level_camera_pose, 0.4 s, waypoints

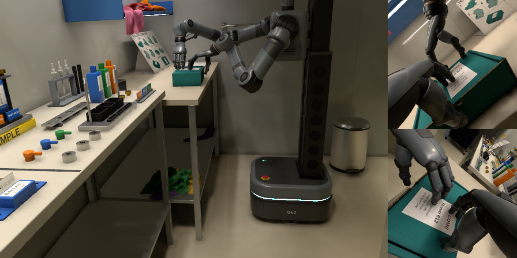R -81 296 1967, 2 100 5, -17 5 -98, 52, tips 17 12 123, 27 81 125, 6 82 124, -16 81 121. L 11 315 1907, -32 95 7, 91 32 -24, 73, tips 17 -2 124, 28 -91 125, 6 -91 124, -17 -91 121. Base. Camera 1187, -2 33 94, 100 5 0
R480574742502600505483505402052t500500500i500500500m500500500r500500500 L503579727468595507591532476073t500500500i500500500m500500500r500500500 B500500500

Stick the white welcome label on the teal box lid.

R479576742503600506483506402056m500508502 L503580731470595507592531476073m500500501
